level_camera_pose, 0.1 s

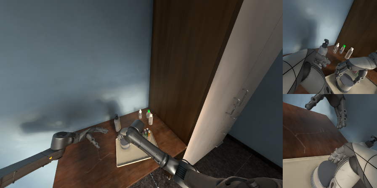R -127 688 476, 0 100 0, -87 0 50, 77, tips 11 6 135, 25 99 136, 6 99 135, -11 100 131. L -272 599 441, 82 57 -9, -10 0 -99, 104, tips 9 10 133, 25 -112 135, 6 -113 135, -11 -113 131. Base. Camera 742, 0 48 88, 100 0 0
R468672369500600500413500550077t500500500i500500500m500500500r500500500 L432650360582557491490500401104t500500500i500500500m500500500r500500500 B500500500

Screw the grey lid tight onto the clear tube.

R468674369500600500413500550070t501504500i500495500m500493500r500493500 L432650360581557491490499401104
